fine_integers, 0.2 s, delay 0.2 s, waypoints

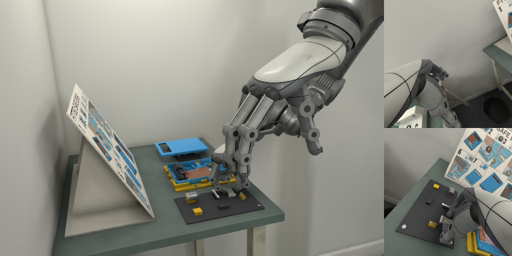R 551 -288 13, 4 12 -99, 97 -26 1, 8, tips 17 33 123, 18 68 123, 7 47 80, -11 43 71. L 673 49 252, 0 0 -100, -100 0 0, 104, tips 9 10 133, 25 -112 135, 6 -113 135, -11 -113 131. Base. Camera 924 383 410, -36 -89 -29, -92 39 -4
55092,-28848,1253,-24313,-18647,-1694,828,1674,3304,12275,1813,6796,12347,717,4709,7994,-1056,4347,7092,67272,4886,25222,22216,-22211,-40,10370,877,991,13309,2492,-11246,13485,648,-11255,13532,-1139,-11323,13129,0,0,0

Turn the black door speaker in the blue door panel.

54996,-29367,3309,-24312,-18645,-1691,878,1654,3296,12272,1794,6862,12426,713,4722,8022,-1058,4349,7057,67236,4848,25230,22222,-22215,-15,10370,877,991,13309,2492,-11246,13485,648,-11255,13531,-1139,-11323,13129,31,-9,-1
